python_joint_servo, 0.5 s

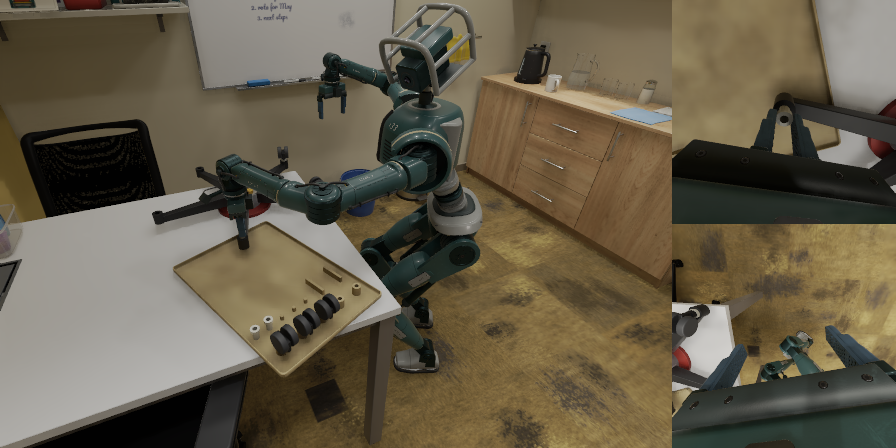R joints 112 79 -87 109 -78 112 -104, 368 -401 232, 1 0 -100, -70 -72 -1, 110. L joints 84 43 -80 72 84 -95 48, 561 298 89, 0 0 -100, 32 -95 0, 22. Torso joints 239. Base. Camera 168 1187 733, 10 -82 -56, -99 -11 -1
right.servo_j([1.953, 1.386, -1.515, 1.897, -1.361, 1.947, -1.817])
right.gripper.move(0.110)
left.servo_j([1.471, 0.746, -1.391, 1.259, 1.471, -1.656, 0.831])
left.gripper.move(0.022)
torso.move(0.239)
base.move(0.000, 0.000, 0.000)

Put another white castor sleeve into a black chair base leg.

left.servo_j([1.443, 0.747, -1.392, 1.256, 1.457, -1.626, 0.825])
left.gripper.move(0.016)
